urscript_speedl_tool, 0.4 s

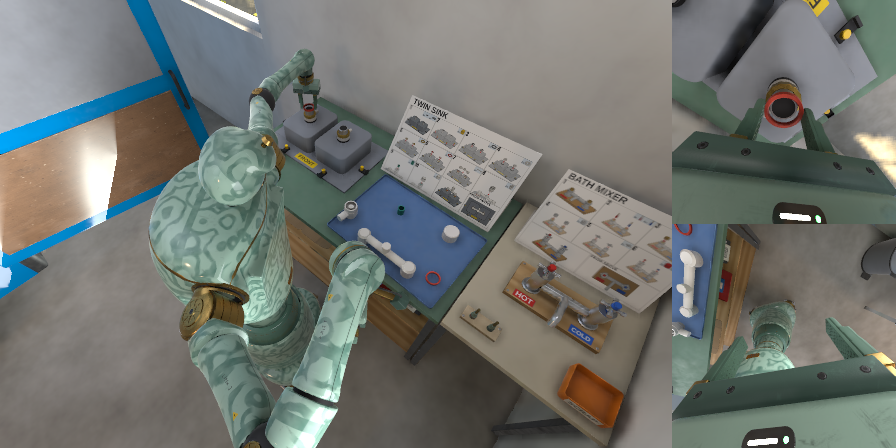R 21 686 236, 0 100 0, -10 0 -100, 110. L -146 893 1255, 0 100 -1, -99 0 16, 51. Base. Camera 1067, -2 83 56, 100 3 0

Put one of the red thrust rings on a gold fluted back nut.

speedl(in_tool([0.000, 0.000, 0.000, 0.00, 0.00, 0.00]), a=5) # right
rq_move(0) # right
speedl(in_tool([0.000, -0.001, 0.014, 0.00, 0.00, 0.00]), a=5) # left
rq_move(156) # left
set_base([0.000, 0.000, 0.000])
